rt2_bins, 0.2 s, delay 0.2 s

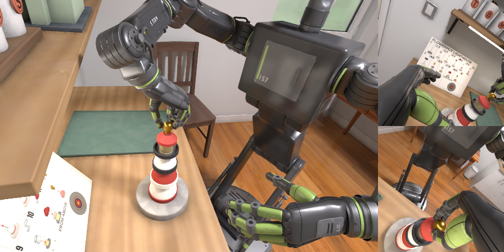R 482 -60 302, 0 -3 -100, -94 34 -1, 16, tips 16 29 124, 24 57 125, 6 64 125, -10 42 56, -22 42 51. L 474 199 307, -1 -93 -38, -100 1 0, 96, tips 15 12 123, 21 -106 124, 4 -106 125, -13 -107 122, -28 -104 102. Base. Camera 756 286 625, -57 -57 -59, -76 64 12

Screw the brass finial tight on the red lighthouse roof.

0 128 128 128 129 127 48 251 128 128 128 128 128 128 128 128 128 128 128 128 128 128 128 128 128 128 128 128 128 0 128 128 128 128 128 128 128 128 128 128 128 128 128 128 128 128 128 128
